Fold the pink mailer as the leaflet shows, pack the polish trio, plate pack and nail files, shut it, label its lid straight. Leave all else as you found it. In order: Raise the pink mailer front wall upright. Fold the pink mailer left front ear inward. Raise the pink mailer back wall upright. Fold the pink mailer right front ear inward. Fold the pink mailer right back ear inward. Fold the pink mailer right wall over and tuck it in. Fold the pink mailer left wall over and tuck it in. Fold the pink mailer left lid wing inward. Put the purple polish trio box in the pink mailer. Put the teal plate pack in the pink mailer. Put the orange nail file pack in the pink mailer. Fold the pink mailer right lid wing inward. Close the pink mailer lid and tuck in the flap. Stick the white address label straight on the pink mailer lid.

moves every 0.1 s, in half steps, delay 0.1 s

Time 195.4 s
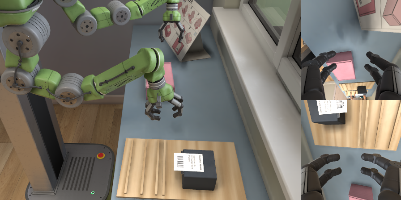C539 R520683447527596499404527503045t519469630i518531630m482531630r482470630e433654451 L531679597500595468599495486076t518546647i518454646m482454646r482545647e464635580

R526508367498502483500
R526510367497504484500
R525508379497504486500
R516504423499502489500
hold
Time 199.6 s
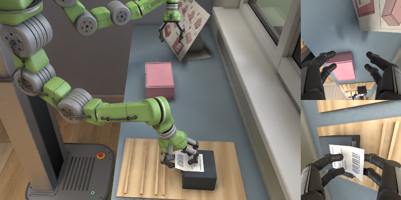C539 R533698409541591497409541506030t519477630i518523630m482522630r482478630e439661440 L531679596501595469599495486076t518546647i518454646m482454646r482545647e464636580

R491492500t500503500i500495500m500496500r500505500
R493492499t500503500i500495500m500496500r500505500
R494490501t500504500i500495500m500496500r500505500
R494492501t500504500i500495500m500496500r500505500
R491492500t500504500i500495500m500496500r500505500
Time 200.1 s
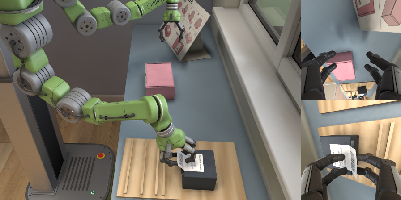C539 R532696410541591498409541506018t519481630i518516630m482517630r482485630e438661440 L531679596501595469599495486076t518546647i518454646m482454646r482545647e464636580

R491492500t500504500i500495500m500496500r500505500
R493492499t500504500i500495500m500496500r500505500
R493492499t500504500i500495500m500496500r500505500
Rt500504500i500495500m500496500r500505500
Rt500504500i500495500m500496500r500505500
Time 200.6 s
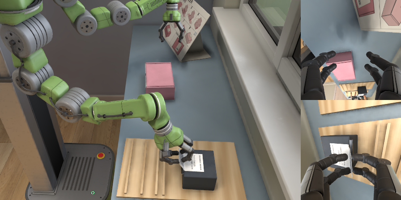C539 R530694410541591497409541506005t519487631i518509630m482511630r482492630e437660440 L531679596501595469599495486076t518546647i518454646m482454646r482545647e464636580

R498498501t500504500m500496500r500503500
Rt500505500i500499500m500495500r500500501
Rt500505500m500495500r500500499
Rt500501499i500497498m500498499r500504498
Rt500503497i500490494m500493495r500510494
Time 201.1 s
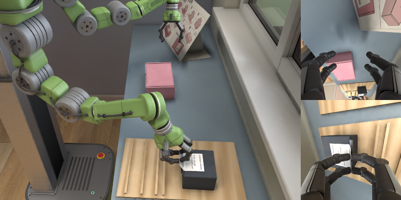C539 R530694410541591498409541506000t519493631i518507631m482507631r482493631e437660440 L531679596501595469599495486076t518546647i518454646m482454646r482545647e464636580

Rt500507494i500484490m500488491r500516490
Rt500508494i500484490m500486490r500517489
hold
Ri500486490m500488492
hold
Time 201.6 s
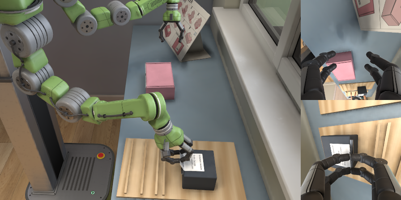C539 R530694410541591498409541506000t519493630i518504630m482505630r482493631e437660440 L531679596501595469599495486076t518546647i518454646m482454646r482545647e464636580

hold
R497490499
R502480499499498498500
R506464499498498492500
R513448498499500485500
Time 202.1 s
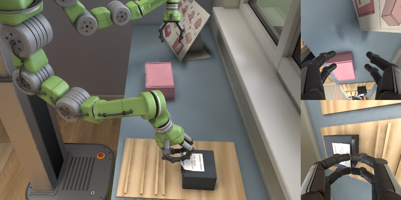C539 R531691410542591498409542506000t519493630i518504630m482505630r482493631e437660440 L531679597501595469599495486076t518546647i518454646m482454646r482545647e464636580

R523428498497500475500
R531420505497500470500
R513450554500498478500
R487486606501498488500
R475500630499498494500 L498498501
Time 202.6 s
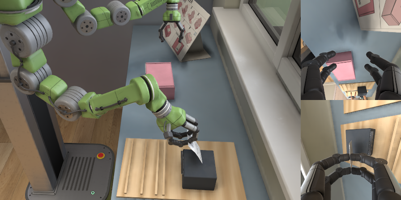C539 R536676417559581497420559505000t519493630i518504630m482506630r482494631e436660442 L531679596501595469599495486076t518546647i518454646m482454646r482545647e464636580

R473502636499496494500
R476504632500496496500
R477506631503496496500
R476506632503496496500
R475504630500496496500
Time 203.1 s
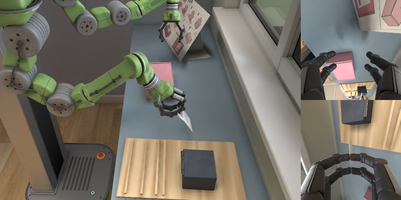C539 R530677455563577498423563502000t519493630i518504630m482506630r482494631e424665452 L531679597501595469599495486076t518546647i518454646m482454646r482545647e464636580

R475504630500496496500
R475504630503496496500e497498521
R475502630503496496500e505496524
R475502630502496495500e512496530
R475504630
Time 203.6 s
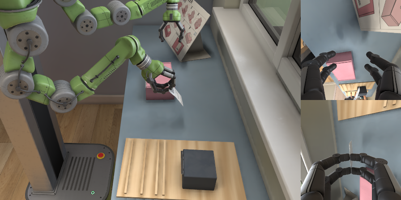C539 R524678491567575499425567500000t519493630i518504630m482506630r482494631e421666458 L531679597501595469599495486076t518546647i518454646m482454646r482545647e464636580

R475504630500496496500
R475502630502496495500
R476502629502496495500
R475502630r500516488
R477502621501496497500
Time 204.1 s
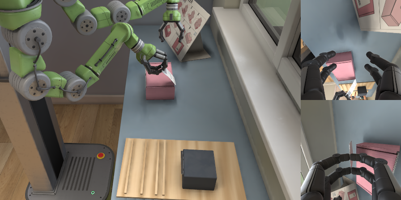C539 R518679528570572500428570498000t519493630i518504630m482506630r482494631e426664472 L531679597501595469599495486076t518546647i518454646m482454646r482545647e464636580

R485500574
R493498521502498499500
R498498496
hold
hold
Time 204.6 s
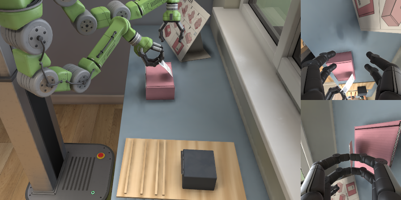C539 R515679541571571502429571498000t519493630i518504630m482506630r482494631e429661481 L531679597501595469599495486076t518546647i518454646m482454646r482545647e464636580

hold
hold
hold
hold
R500498496
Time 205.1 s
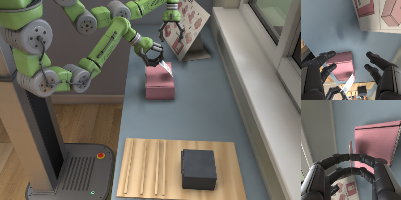C539 R515679541571571502429571498000t519493630i518504630m482506630r482494631e429661481 L531679597501595469599495486076t518546647i518454646m482454646r482545647e464636580

hold
R498498496
hold
hold
R488514499508504498500
R478530500513508500500
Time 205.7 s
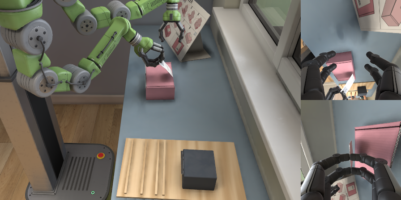C539 R515679541571571502429571499000t519493630i518504630m482506630r482494631e429661481 L531679597501595469599495486076t518546647i518454646m482454646r482545647e464636580

R474534497510506506500
R474530497503502512500
R478532500500500518500
R482534500500500522500i500486491r500517487
R488532497500500527500
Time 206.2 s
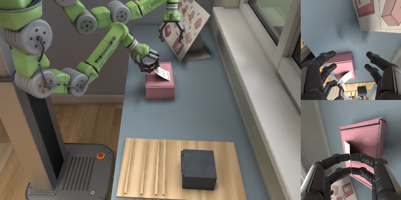C539 R509689541563578504422563505000t519493630i518504630m482506630r482494631e427664478 L531679597501595469599495486076t518546647i518454646m482454646r482545647e464636580

R492530497499500530500
R495526498500500531500
R497520499499500530500
R499510498501500520500
hold
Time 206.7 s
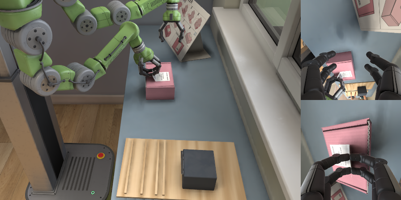C539 R507697541541591503409540505000t519492630i518504630m482506630r482494631e433660482 L531679597501595469599495486076t518546647i518454646m482454646r482545647e464636580

hold
R496502497500500500500
hold
hold
R499498498
hold
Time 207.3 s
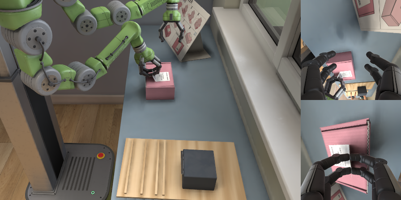C539 R507697541539592503408539505000t519492630i518504630m482506630r482494631e434660482 L531679597501595469599495486076t518546647i518454646m482454646r482545647e464636580

hold
hold
R496500497501500502500t500505497i500492495m500492495r500511492
R496502497499500503500t500501499i500498499m500498499r500502499
R497502499500500504500t500499500i500501500m500501500r500499500
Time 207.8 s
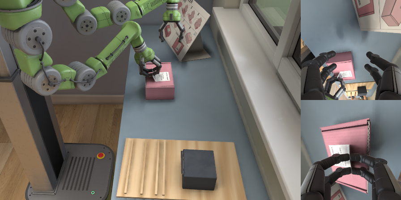C539 R507697541539592503408538505000t519492630i518504630m482506630r482494631e434659482 L531679597501595469599495486076t518546647i518454646m482454646r482545647e464636580

R499502498501500506500t500498500i500502500r500498500
R501502497501500511500t500498500i500502500m500502500r500498500
R501500497499500516500t500497500i500502500m500503500r500497500
R502500499497498521500t500493500i500510500m500509501r500491500
R504500498497498526500t500488501i500515500m500517501r500486500
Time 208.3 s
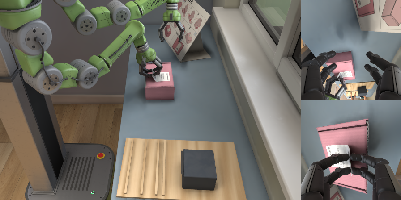C539 R507697541530595503405530505001t519489630i518506630m482508629r482492631e438657484 L531679597501595469599495486076t518546647i518454646m482454646r482545647e464636580

R506500499498498528500t500484500i500519500m500524500r500483500
R508500498498496532500t500483503i500519501m500528500r500482501
R508504498498496537500t500484508i500518507m500529504r500483506
R511506499499496538500t500491506i500515507m500525505r500488506
R513510498500496536500i500512507m500503506
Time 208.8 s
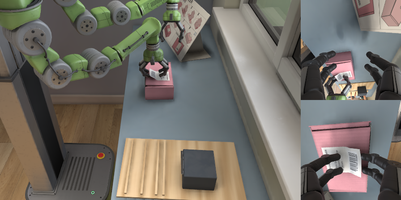C539 R508698541501600500400501501047t519467634i518530632m482539631r482470633e450647489 L531679597501595469599495486076t518546647i518454646m482454646r482545647e464636580

R510514497500496531500i500509503m500491503
R503520496499496525500t499497501i500501500m500487502r500496502
R494528496499496516500t499494502i500496499r500494503
R488530495498498510500r500492504
R485530496499498507500t500490503i500497499r500490505
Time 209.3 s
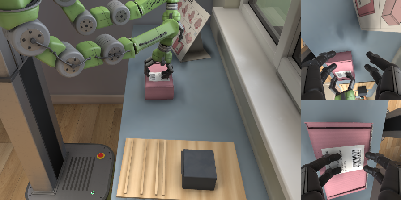C539 R511699541477597500403477498054t518470633i518540638m482538637r482469634e464636494 L530679596501595469599494486076t518546647i518454646m482454646r482545647e464636580

R482530495t500490503r500489506
R479528494t500489504r500488507
R480528496t500489504r500488507
R480528496r500488507
R480526496r500488507
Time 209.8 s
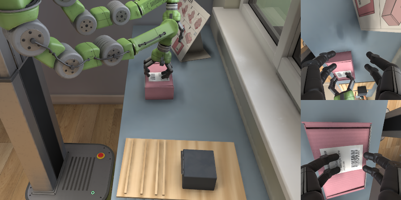C539 R510699541478597501403478498055t518466634i518537637m482537637r482466634e462637494 L530679596501595469599495486076t518546647i518454646m482454646r482545647e464636580

R480524496r500488507
R482522495t500495502
R482520495t500496501
Rt500498500
Rr500493505
